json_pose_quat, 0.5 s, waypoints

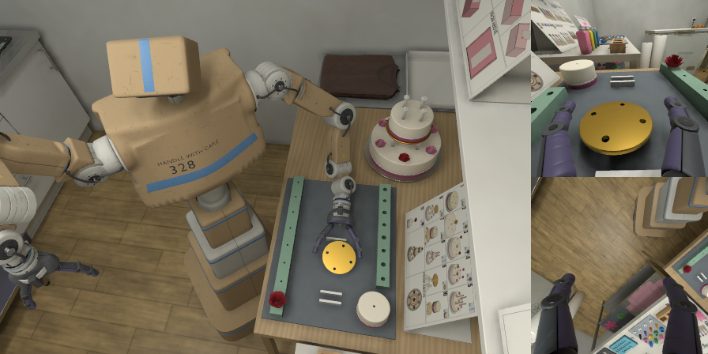R 307 -433 486, 0 0 -100, 0 100 0, 126, tips 0 -74 146, 0 74 147. L 403 269 58, 75 -62 -25, -64 -77 0, 126, tips 0 75 146, 0 -74 146. Base. Camera 863 -104 1322, -55 20 -81, 48 87 -11
{"right": {"position": [0.307, -0.433, 0.486], "rotation": [0.001, 0.000, -1.000, 0.000], "gripper": 0.126, "thumb": [0.000, -0.074, 0.146], "index": [0.000, 0.074, 0.147]}, "left": {"position": [0.403, 0.269, 0.058], "rotation": [0.208, 0.743, -0.266, 0.577], "gripper": 0.126, "thumb": [0.000, 0.075, 0.146], "index": [0.000, -0.074, 0.146]}, "base": [0.000, 0.000, 0.000]}

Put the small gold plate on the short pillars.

{"right": {"position": [0.306, -0.433, 0.486]}, "left": {"position": [0.408, 0.273, 0.034], "rotation": [0.220, 0.742, -0.276, 0.570]}}
